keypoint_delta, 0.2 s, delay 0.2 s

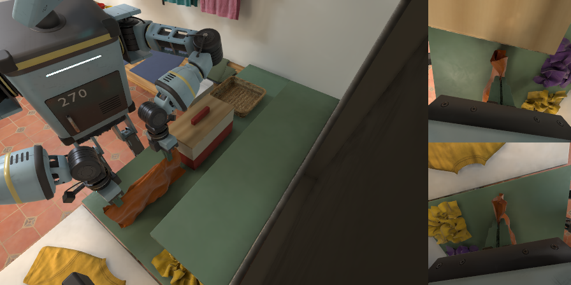R -310 679 295, 11 99 -8, -79 14 60, 3. L -168 680 480, 10 99 -9, 79 -13 -60, 2. Base. Camera 817, 1 78 63, 100 -1 0

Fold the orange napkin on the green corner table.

R466526526519493485512499490 L466526525512495492519497487 B500500500
